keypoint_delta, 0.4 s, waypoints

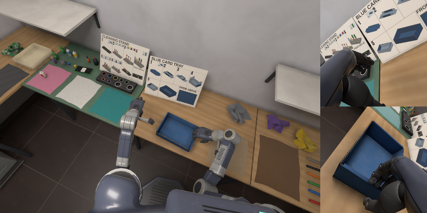R 290 923 296, -4 100 2, -88 -5 47, 28, tips 15 25 124, 21 67 124, 4 68 124, -13 70 121, -27 72 109. L -76 812 446, 3 96 27, -14 27 -95, 96, tips 15 9 124, 21 -102 125, 4 -102 125, -13 -103 122, -28 -100 105. Base. Camera 1004, 4 86 50, 100 -5 0

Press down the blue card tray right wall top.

R497525501518499489499503499t500500500i500513504m500509504r500500500l500500500 L500500502501500503500503495t500500500i500500500m500500500r500500500l500498500 B500500500
